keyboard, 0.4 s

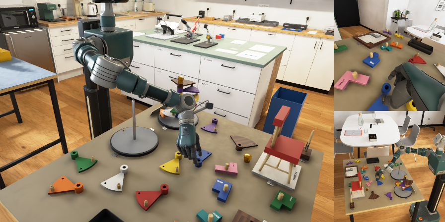R 143 587 709, 40 91 -13, -32 0 -95, 28, tips 15 17 124, 15 76 125, 6 44 74, -10 40 66, -21 39 60. Base. Camera 623, 2 48 88, 100 -4 0

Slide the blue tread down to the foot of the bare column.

> f9 s1 x9 thumb -1 5 0 index -1 -5 0
